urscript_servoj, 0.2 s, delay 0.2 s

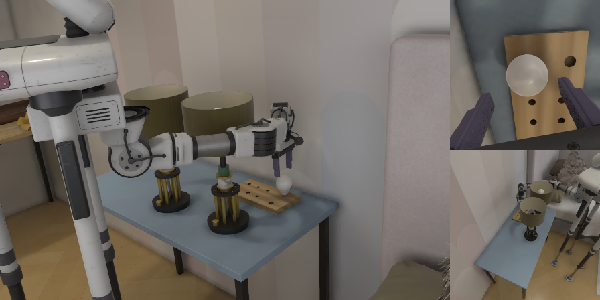R joints 2 84 -91 65 86 -86 -63, 791 330 130, 0 1 -100, -81 -59 0, 76. Torso joints 675. Base. Camera 211 -1096 802, 23 91 -35, 96 -28 -8
servoj([0.0369, 1.4717, -1.5956, 1.1419, 1.4936, -1.5002, -1.0925])
rq_move(79)
set_torso([0.675])
set_base([0.000, 0.000, 0.0000])

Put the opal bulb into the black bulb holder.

servoj([0.0381, 1.4648, -1.5982, 1.1427, 1.4855, -1.4927, -1.0969])
